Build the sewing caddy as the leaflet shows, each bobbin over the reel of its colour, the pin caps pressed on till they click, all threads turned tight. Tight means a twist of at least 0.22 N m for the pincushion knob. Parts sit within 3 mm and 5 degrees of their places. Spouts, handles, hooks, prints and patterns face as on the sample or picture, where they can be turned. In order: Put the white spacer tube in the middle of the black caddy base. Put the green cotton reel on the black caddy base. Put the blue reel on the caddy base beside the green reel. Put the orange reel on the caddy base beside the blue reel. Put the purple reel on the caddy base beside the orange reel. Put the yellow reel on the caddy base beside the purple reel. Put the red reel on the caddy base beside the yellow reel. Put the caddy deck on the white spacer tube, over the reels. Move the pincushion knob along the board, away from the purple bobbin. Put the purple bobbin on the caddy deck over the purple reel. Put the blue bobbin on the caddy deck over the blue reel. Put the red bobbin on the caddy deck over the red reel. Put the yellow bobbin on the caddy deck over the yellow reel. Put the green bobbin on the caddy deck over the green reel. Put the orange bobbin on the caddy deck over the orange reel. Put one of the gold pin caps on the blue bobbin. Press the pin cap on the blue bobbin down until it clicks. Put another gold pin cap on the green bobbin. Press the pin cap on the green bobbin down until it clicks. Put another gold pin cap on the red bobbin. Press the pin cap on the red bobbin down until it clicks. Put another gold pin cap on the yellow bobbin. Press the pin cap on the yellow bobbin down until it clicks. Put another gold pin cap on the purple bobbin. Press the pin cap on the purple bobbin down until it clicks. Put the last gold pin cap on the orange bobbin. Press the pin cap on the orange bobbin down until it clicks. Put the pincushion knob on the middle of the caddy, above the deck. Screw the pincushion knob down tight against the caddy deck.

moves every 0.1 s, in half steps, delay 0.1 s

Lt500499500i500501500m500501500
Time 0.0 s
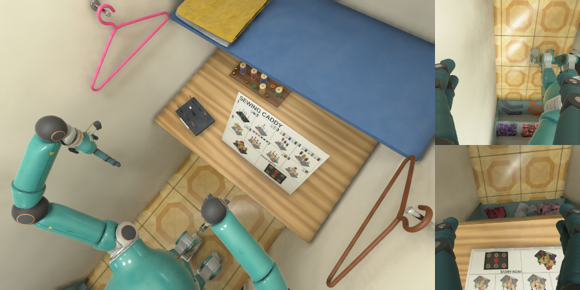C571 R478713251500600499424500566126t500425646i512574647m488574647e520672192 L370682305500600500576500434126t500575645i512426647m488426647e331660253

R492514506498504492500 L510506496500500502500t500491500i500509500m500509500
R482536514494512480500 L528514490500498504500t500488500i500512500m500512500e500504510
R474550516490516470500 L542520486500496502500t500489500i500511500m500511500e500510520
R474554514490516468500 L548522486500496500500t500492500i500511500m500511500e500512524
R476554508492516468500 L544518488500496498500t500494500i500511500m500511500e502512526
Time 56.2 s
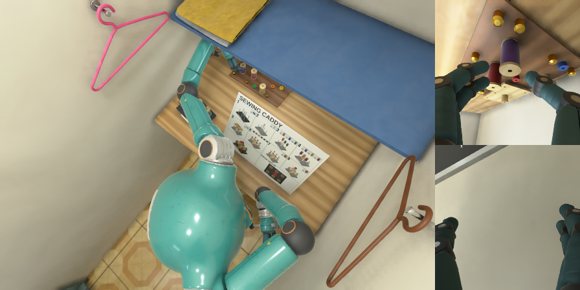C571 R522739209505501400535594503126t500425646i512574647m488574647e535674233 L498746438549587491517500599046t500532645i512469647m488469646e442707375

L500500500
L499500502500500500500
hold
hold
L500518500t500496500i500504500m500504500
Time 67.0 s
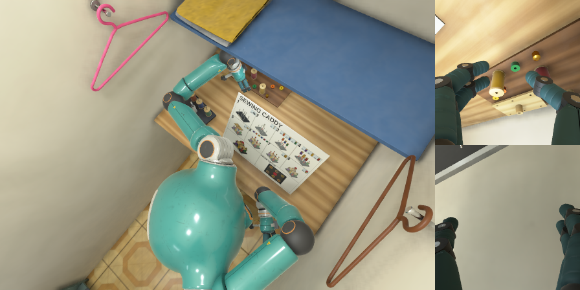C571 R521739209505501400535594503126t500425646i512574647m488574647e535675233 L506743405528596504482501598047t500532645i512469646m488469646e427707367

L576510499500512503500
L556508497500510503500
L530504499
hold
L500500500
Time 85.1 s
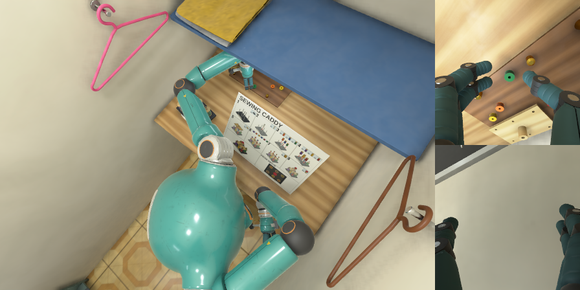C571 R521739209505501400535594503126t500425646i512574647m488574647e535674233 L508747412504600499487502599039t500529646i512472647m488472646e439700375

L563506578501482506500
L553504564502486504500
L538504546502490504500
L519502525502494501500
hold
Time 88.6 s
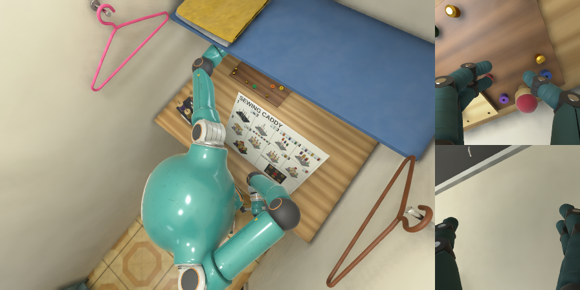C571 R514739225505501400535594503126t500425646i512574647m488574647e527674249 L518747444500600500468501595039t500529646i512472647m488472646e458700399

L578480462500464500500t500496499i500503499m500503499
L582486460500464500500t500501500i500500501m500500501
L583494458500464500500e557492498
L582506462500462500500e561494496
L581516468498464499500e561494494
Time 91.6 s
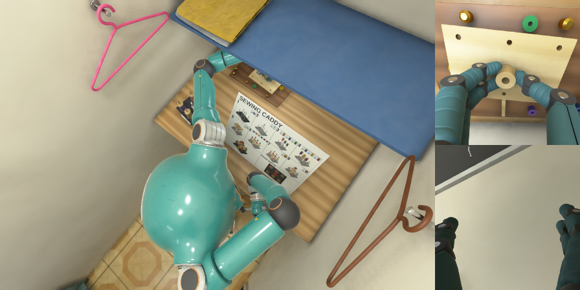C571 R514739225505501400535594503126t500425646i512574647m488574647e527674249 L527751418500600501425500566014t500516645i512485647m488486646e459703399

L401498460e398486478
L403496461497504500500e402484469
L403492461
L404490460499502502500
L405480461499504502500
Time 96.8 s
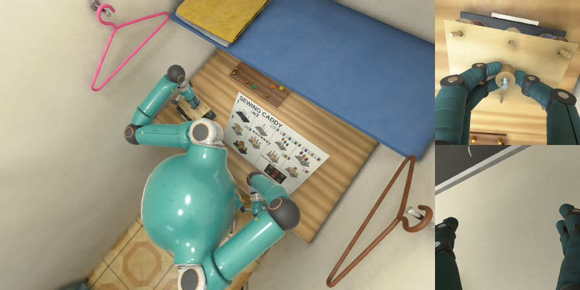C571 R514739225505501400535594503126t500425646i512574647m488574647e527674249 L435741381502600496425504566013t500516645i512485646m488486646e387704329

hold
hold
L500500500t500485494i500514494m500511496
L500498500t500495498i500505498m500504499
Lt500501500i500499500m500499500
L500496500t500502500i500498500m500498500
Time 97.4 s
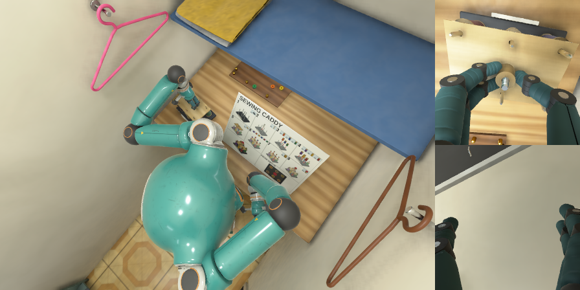C571 R514739225505501400535594503126t500425646i512574647m488574647e527674249 L435741381502600496425504566015t500517645i512485647m488485646e387704329

Lt500503500i500497500m500497500
L500492500t500503500i500496500m500496500
L500468500t500512500i500488500m500488500
L504448505500502500500t500515500i500484500m500483500
L524462532500506500500t500513500
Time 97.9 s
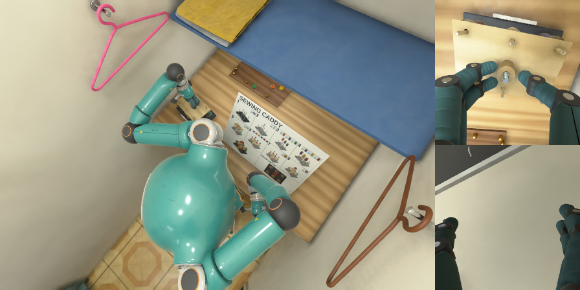C571 R514739225505501400535594503126t500425646i512574647m488574647e527674249 L435736381502600497425504566032t500526645i512476647m488477646e387701330

L547490562500512500500
L563516578500514500500
L569530580502514501500
L574532571502514501500e548518599
L581532566503514500500
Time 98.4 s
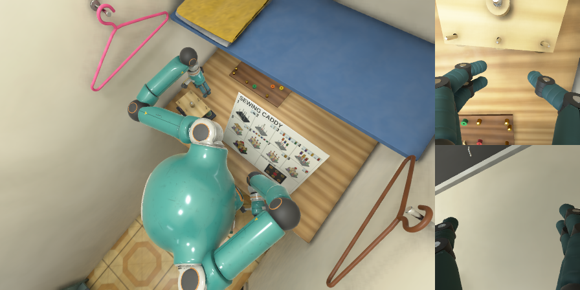C571 R514739225505501400535594503126t500425646i512574647m488574647e527674249 L450737399501600496433503574053t500535645i512466647m488466646e393697352

L585532560503514500500
L590530553503516500500
L593524552503516500500
L592520557503514500500
L590514560503514500500
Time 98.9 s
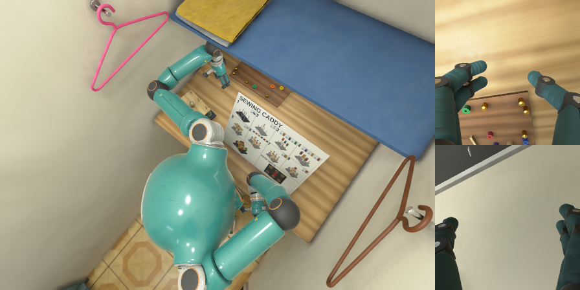C571 R514739225505501400535594503126t500425646i512574647m488574647e527674249 L472745413500600497443502582053t500535645i512466647m488466646e410700376

L587510563503514500500
L588506566503514500500
L587502568503514500500e591496549
L584500568503514500500
L583498570503514500500
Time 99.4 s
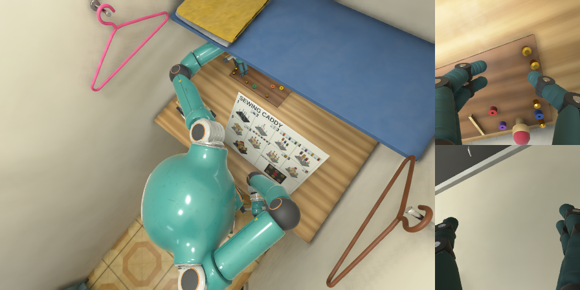C571 R514739225505501400535594503126t500425646i512574647m488574647e527674249 L498748433500600498456501590053t500535645i512466647m488466646e434699393

L584496571503516500500
L584498571503514500500
L580498568503508500500
L575498564
L561500552
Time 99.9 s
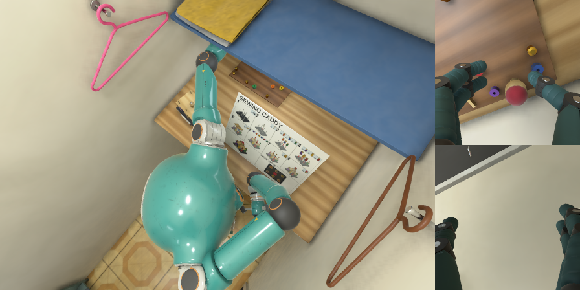C571 R514739225505501400535594503126t500425646i512574647m488574647e527674249 L520747452499600499466501594053t500535645i512466647m488466646e464693400

L543500540
L523502523
L509500509
hold
hold
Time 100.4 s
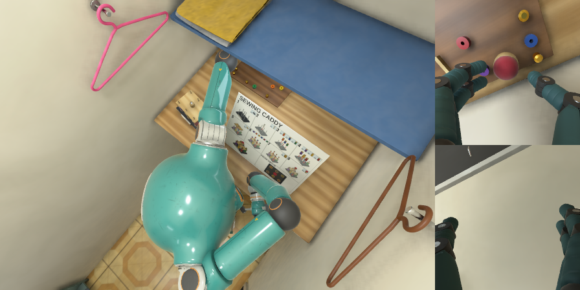C571 R514739225505501400535594503126t500425646i512574647m488574647e527674249 L528747459500600499466501594053t500535645i512466647m488466646e484690399

hold
hold
L500520500t500495500i500505500m500505500
L500536500
L500538500501500498500t500495500i500505500m500505500
L500530500t500495500i500505500m500505500
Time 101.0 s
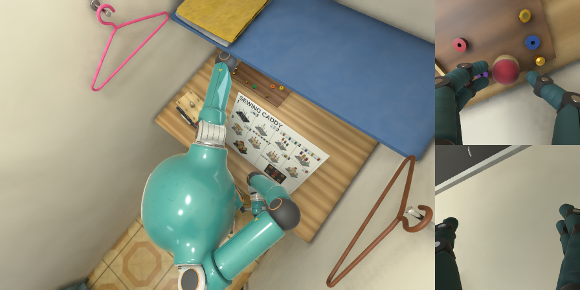C571 R514739225505501400535594503126t500425646i512574647m488574647e527674249 L528751459500600500466500594047t500532645i512469647m488469647e484692399

L500518500t500495500i500506500m500505500
Lt500495500i500505500m500505500
Lt500495500i500506500m500505500
Lt500499500i500501500m500505500
Lt500497499i500503499m500502499
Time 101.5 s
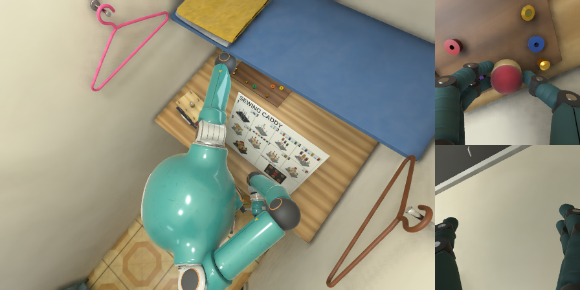C571 R514739225505501400535594503126t500425646i512574647m488574647e527674249 L529755459500600500466500594034t500526646i512475647m488475647e484695399

Lt500489497i500508498m500506498
L500496497t500485495i500511497m500509497
L492480490500504500500
L484468481499508502500i500512497m500510498e458484505
L469478464499514502500t500487496m500510497e425498506
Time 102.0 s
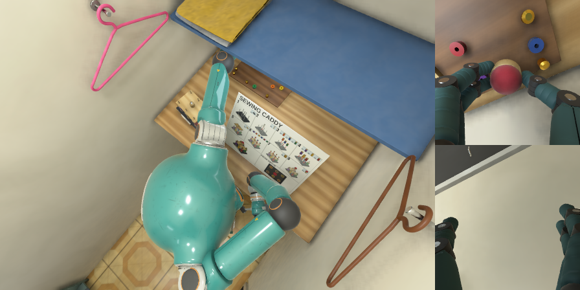C571 R514739225505501400535594503126t500425646i512574647m488574647e527674249 L528754458500600500467500594032t500524645i512476647m488476646e481693399

Re502500497 L456496447500518500500m500511497e402514505
L446504441500520500500t500485495i500513496m500512497
L444506437498522499500t500483494i500515495m500513496
L449510440498522499500t500482494i500516495m500514496
L462512456500516500500
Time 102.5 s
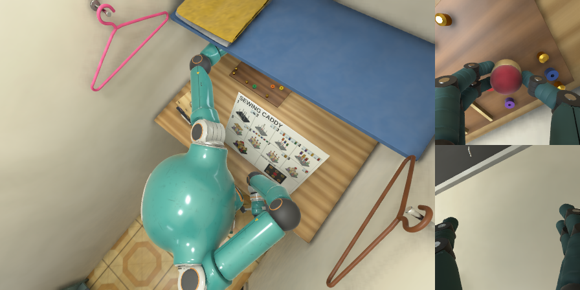C571 R514739225505501400535594503126t500425646i512574647m488574647e527674249 L514752443500600500485500599031t500524645i512476647m488476646e457696400

L479512473499510502500
L492508487
hold
L500500500498500499500
hold
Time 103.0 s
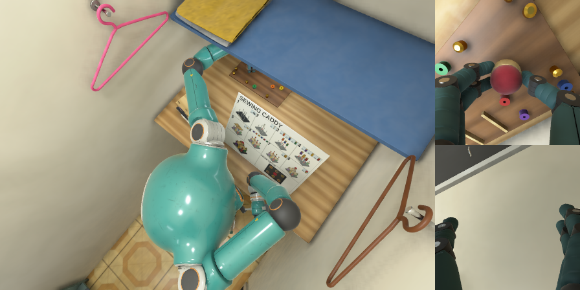C571 R514739225505501400535594503126t500425646i512574647m488574647e527674249 L510753438500600500491500600031t500524645i512476647m488477646e448697398

hold
L500502500
L500506500
L500508500
L500508500
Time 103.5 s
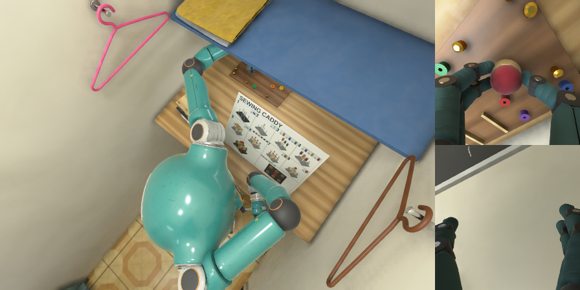C571 R514739225505501400535594503126t500425646i512574647m488574647e527674249 L510754438500600500491500600031t500524645i512476647m488477646e448698398

L500508500
L500508500
L500500500
hold
hold
hold
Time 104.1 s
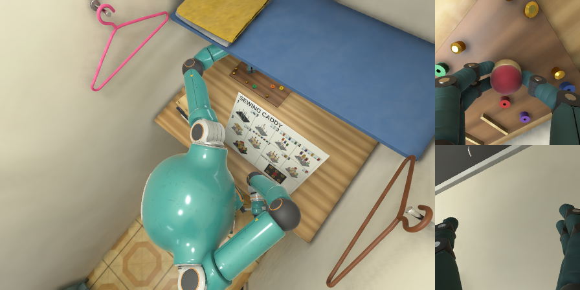C571 R514739225505501400535594503126t500425646i512574647m488574647e527674249 L510755438500600500491500600031t500524645i512476647m488477646e448698398

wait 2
Lt500486496i500511497m500510497
L500498500t500495499i500504499m500504499
L500496500t500501500i500499500m500499500
Lt500502500i500498500m500498500
L500496500t500503500i500497500m500497500
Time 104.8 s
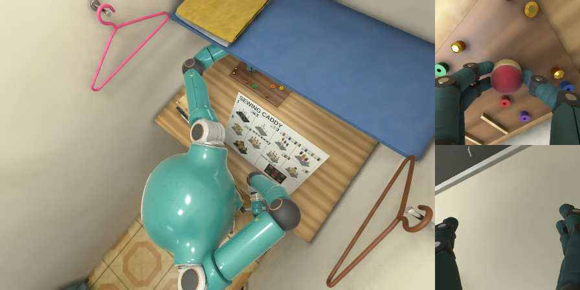C571 R514739225505501400535594503126t500425646i512574647m488574647e527674249 L510755438500600500491500600034t500526646i512475647m488475646e448698398

L502492501t500504500i500496500m500496500
L506470502500498500500t500505500i500495500m500495500
L515452506500496500500t500503500
L551462518502486501500t500502500
L586488531499478502500
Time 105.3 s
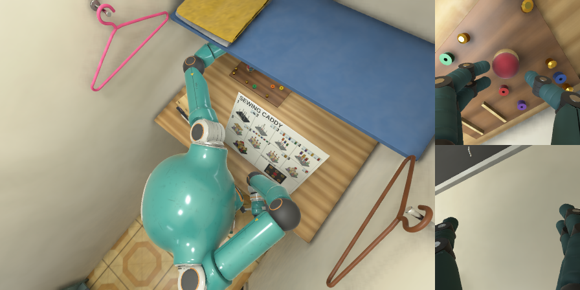C571 R514739225505501400535594503126t500425646i512574647m488574647e527674249 L513748439500600500488500599045t500531646i512469647m488470646e450695398

L596508540500476500500
L586520545502476501500
L565524540503480500500
L549522532501484498500
L529516518
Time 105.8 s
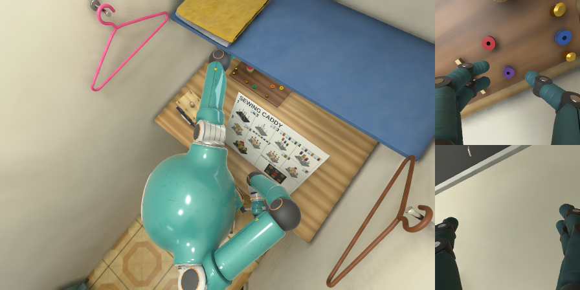C571 R514739225505501400535594503126t500425646i512574647m488574647e527674249 L535751449499600500468500595046t500532646i512469647m488469646e478691400

L511506508
L500502503503500500500
hold
hold
L500518500t500497500i500503500m500502500
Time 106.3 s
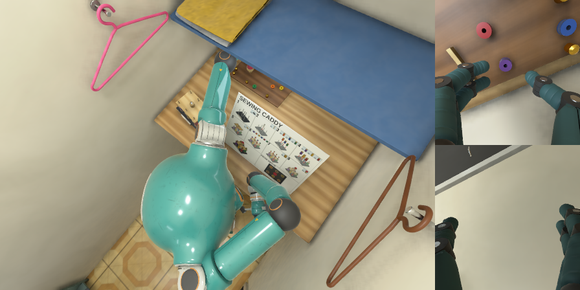C571 R514739225505501400535594503126t500425646i512574647m488574647e527674249 L537753451500600501466499594046t500532646i512469647m488469646e484691399

L498536499t500495500i500505500m500505500
L498538499t500495500i500505500
L500530500t500495500i500505500m500505500
L502518501t500495500i500505500m500505500
Lt500495500i500505500m500505500
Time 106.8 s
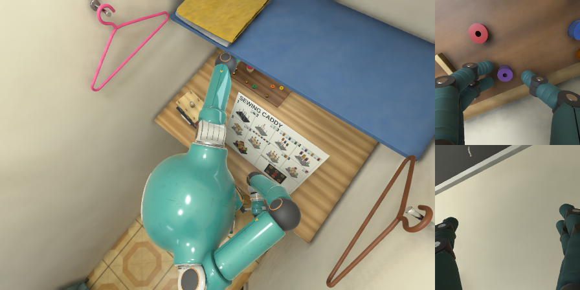C571 R514739225505501400535594503126t500425646i512574647m488574647e527674249 L537760451500600501466499594034t500526646i512475647m488475646e484695399

Lt500495500i500505500m500505500
Lt500495500i500505500m500505500
Lt500495500i500505500m500505500
Lt500495500i500505500m500505500
Lt500495500i500505500m500505500
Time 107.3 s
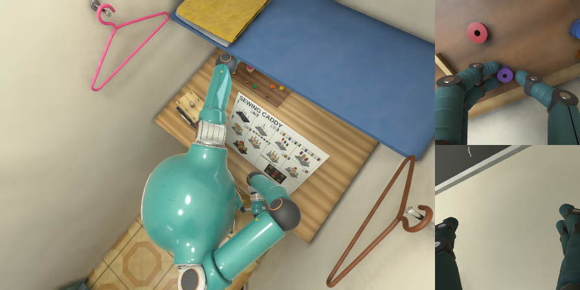C571 R514739225505501400535594503126t500425646i512574647m488574647e527674249 L537761451500600501466499594019t500518646i512482647m488482646e484696399

Lt500495500i500505500m500505500
Lt500495500i500506500m500505500
Lt500499500i500502500m500501500
L500496497t500495498i500504498m500503499
L492480487t500491495i500507496m500506497
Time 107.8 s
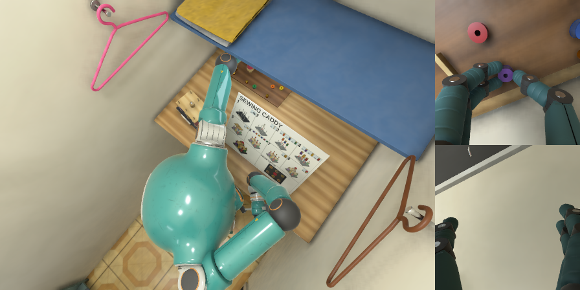C571 R514739225505501400535594503126t500425646i512574647m488574647e527674249 L537760451500600501466499594012t500515646i512486648m488486647e484696399

L486466471t500488495i500509496m500508497e457484509
L475474446e430496510
L464490426497500500500t500490496e411504506
L454496416t500491496e407510501
L450496411
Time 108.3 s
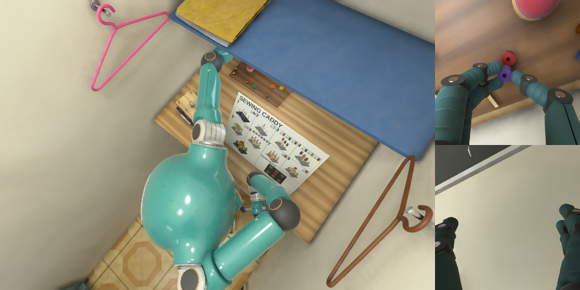C571 R514739225505501400535594503126t500425646i512574647m488574647e527674249 L531755438499600500466499594009t500513645i512486647m488488646e469693400

L444492412
L434492417
L424486427
L416484439
L409480449
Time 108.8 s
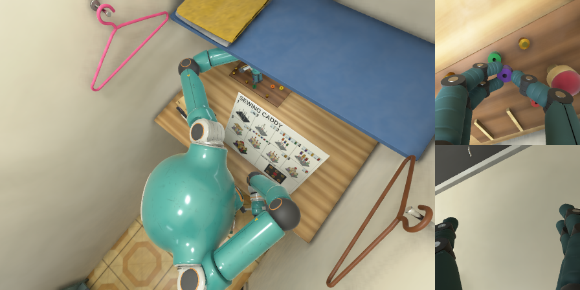C571 R514739225505501400535594503126t500425646i512574647m488574647e527674249 L513752416500600501466499594009t500513645i512486647m488488646e444696397

L406478456
L405476465
L403474474
L401472477
L401472477
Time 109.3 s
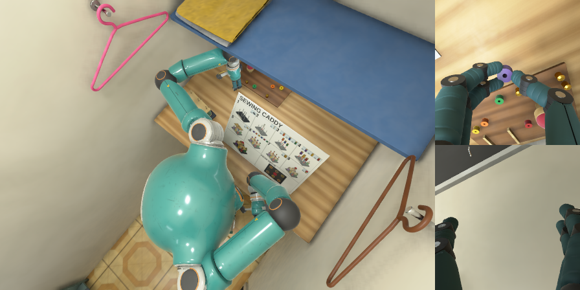C571 R514739225505501400535594503126t500425646i512574647m488574647e527674249 L487745406500600501466500594009t500513645i512486647m488488646e419696385

L401474477
L401476477
L401478477e438506418
L401480475500500500500e447516415
L400484472e453510411
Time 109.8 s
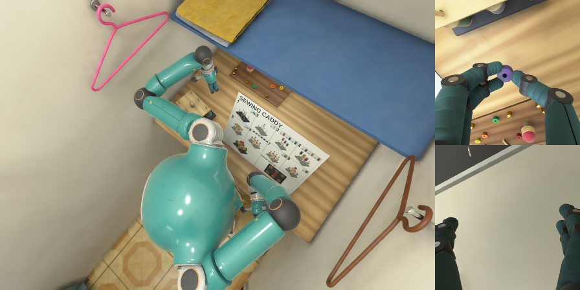C571 R514739225505501400535594503126t500425646i512574647m488574647e527674249 L460737400500600500466500594009t500513645i512486647m488488646e399695364

L401484470
L402488469
L401490467
L404492467
L408496468
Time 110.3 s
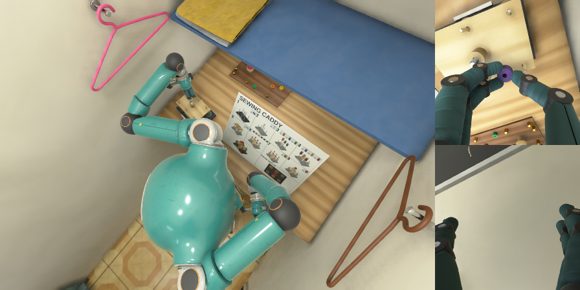C571 R514739225505501400535594503126t500425646i512574647m488574647e527674249 L432734391500600500466500594009t500513645i512486647m488488646e387696338

L425502475e494508435
L450508485e500514461
L474510492
hold
hold
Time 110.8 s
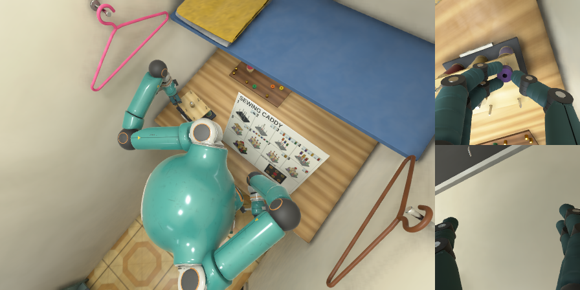C571 R514739225505501400535594503126t500425646i512574647m488574647e527675249 L417735385500600500466500594009t500513645i512486647m488488646e386698322

Lt500492497
Lt500495498i500507497m500504498
L500502503497500500500
L501506506494500501500i500506498
L502510504
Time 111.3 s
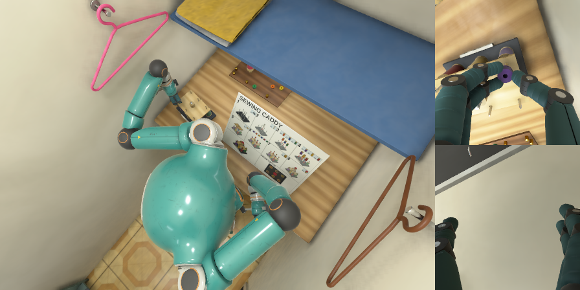C571 R514739225505501400535594503126t500425646i512574647m488574647e527674249 L418735386500600499466501594010t500514645i512487646m488487646e386697322

L502510501
L500510500
L500512500
L500512500t500493498i500507498
L500512500t500493497
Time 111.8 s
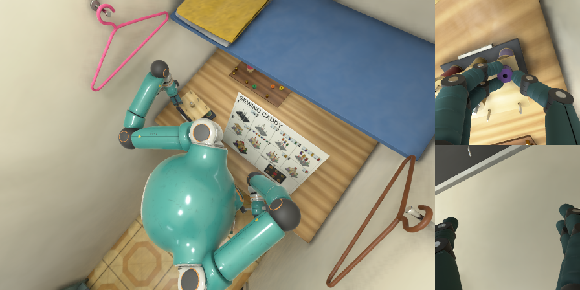C571 R514739225505501400535594503126t500425646i512574647m488574647e527674249 L418737386500600498466502594010t500513645i512486646m488488646e386699323

L500512500
L502512501m500505498
L502512501
L500512500
Lt500492497i500508497m500506498
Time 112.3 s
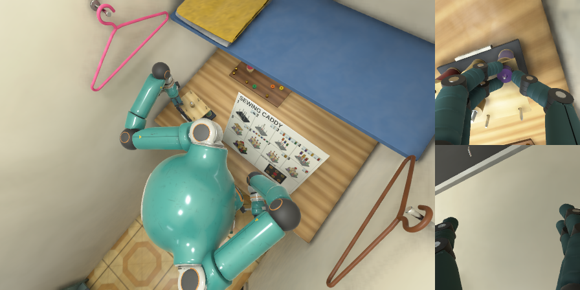C571 R514739225505501400535594503126t500425646i512574647m488574647e527674249 L418741386500600498466502594009t500513645i512486647m488487646e386700323

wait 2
Lt500495498i500505498m500504499
Lt500499500i500501500m500501500
L502498501t500501500i500499500m500499500
L502496501t500502500i500498500m500498500
L500496500t500503500i500496500m500496500
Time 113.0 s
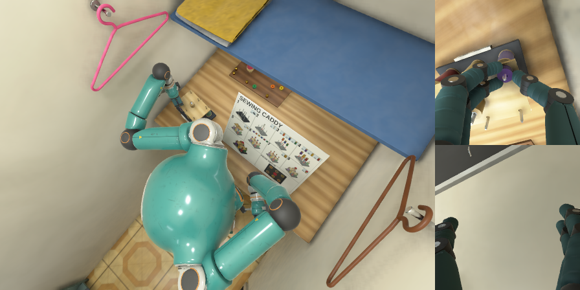C571 R514739225505501400535594503126t500425646i512574647m488574647e527674249 L418741386500600498466502594011t500514645i512485647m488487646e386701323

L499492502t500506500i500495500m500494500
L499472502t500510500i500490500m500490500
L505454503i500493500
L534462521500496500500
L568482543500494500500
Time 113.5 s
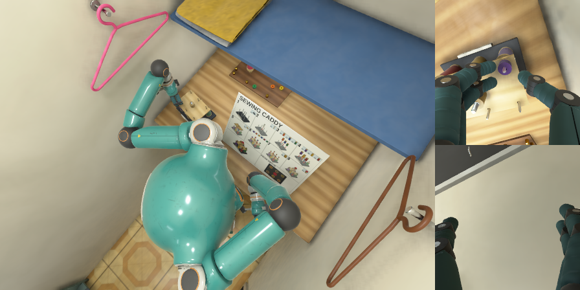C571 R514739225505501400535594503126t500425646i512574647m488574647e527674249 L418735387500600498466502594030t500524645i512476647m488477646e386697324

L583502556500494500500t500501500e517498597
L585512557500494500500e525508598
L582518557500494500500e531510595
L581520559500494500500
L579522562501494498500
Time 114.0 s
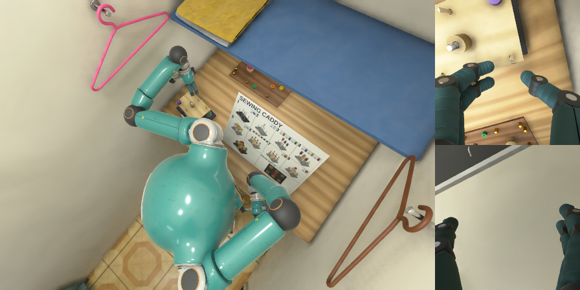C571 R514739225505501400535594503126t500425646i512574647m488574647e527675249 L439735401499600498461502592034t500526645i512475647m488475646e391696349

L577524564503494500500
L576526563503494500500
L576526563503494500500
L577524564503494500500
L576522565500494500500e570512568
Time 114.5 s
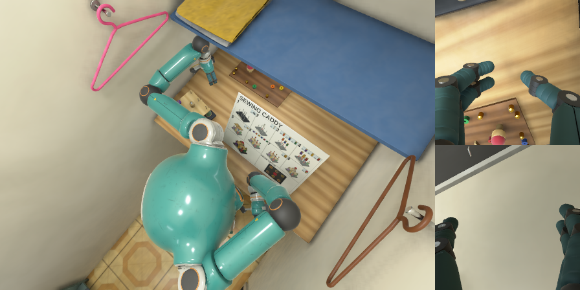C571 R514739225505501400535594503126t500425646i512574647m488574647e527674249 L460742418500600498455501589034t500526645i512475647m488475646e405698371

L576520565500494500500e575510564
L577518564503494500500e576504558
L577516564503494500500e580500553
L577514564503494500500e585498550
L578510567503494500500e588500542
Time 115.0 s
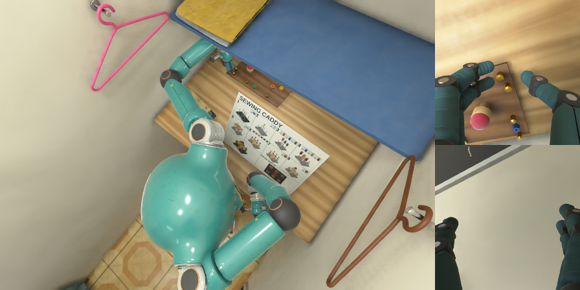C571 R514739225505501400535594503126t500425646i512574647m488574647e527674249 L479748434500600498451501587034t500526645i512475647m488475646e426699389

L578508567503494500500
L579508565503494500500
L580506563503494500500
L579506562503494500500
L573506560503494500500
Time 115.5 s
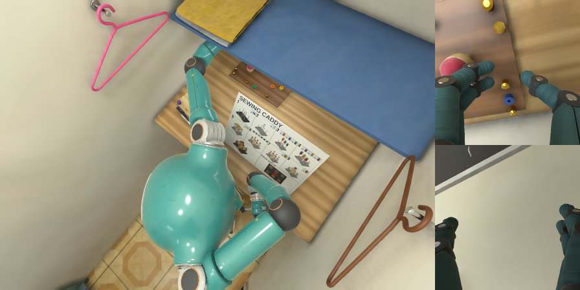C571 R514739225505501400535594503126t500425646i512574647m488574647e527674249 L503751454500600499445500584034t500526645i512475647m488475646e454697399

L556508549
L539506535
L519504518
L505500506
L499500502500498500500
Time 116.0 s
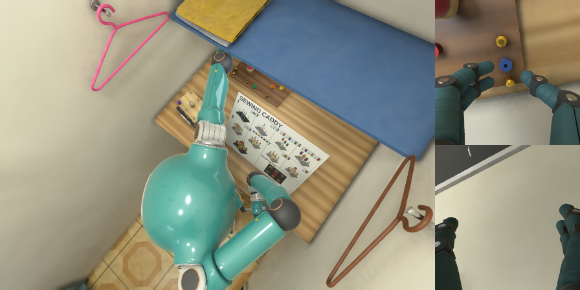C571 R514739225505501400535594503126t500425646i512574647m488574647e527674249 L516752465500600500443500582034t500526645i512475647m488475646e480694400

L500500500
hold
hold
hold
L501520498t500495500i500506500m500504500
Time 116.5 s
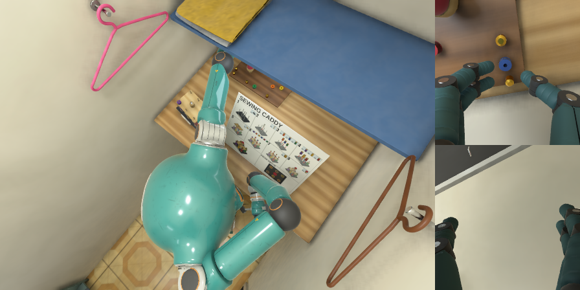C571 R514739225505501400535594503126t500425646i512574647m488574647e527674249 L516752465500600500442500582034t500526645i512475647m488475646e481694400

L501538498
L501540498t500495500i500506500m500504500
L500532500t500495500i500506500m500504500
L500518500t500495500i500506500m500504500
L500506500t500495500i500506500m500504500
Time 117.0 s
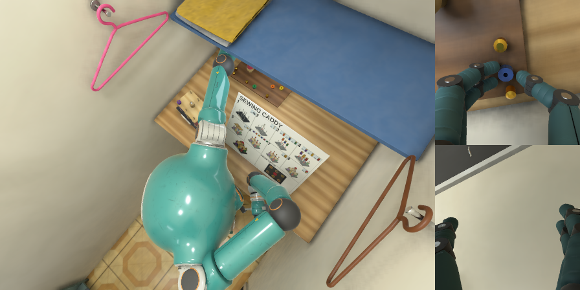C571 R514739225505501400535594503126t500425646i512574647m488574647e527674249 L516761465500600500442500582021t500519645i512483647m488480646e481698399

Lt500495500i500506500m500504500
Lt500501500i500501499m500504500
Lt500501500i500501499m500504500
Lm500504500
L498498499m500504500
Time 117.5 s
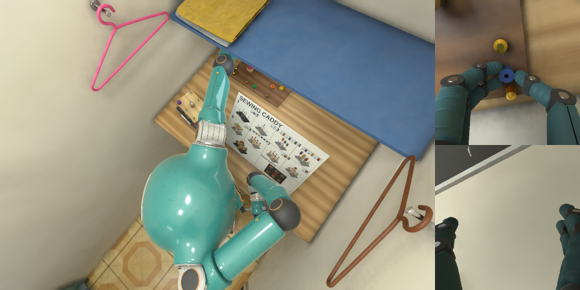C571 R514739225505501400535594503126t500425646i512574647m488574647e527674249 L516761465500600500442500582015t500517646i512485647m488486646e481699399

L490478493m500505500
L481462482t500497499i500502499m500501499e441488508
L462470466t500493498i500504499m500502499e406502502
L443486453t500492497i500505498m500503498
L430492444i500506498m500505498
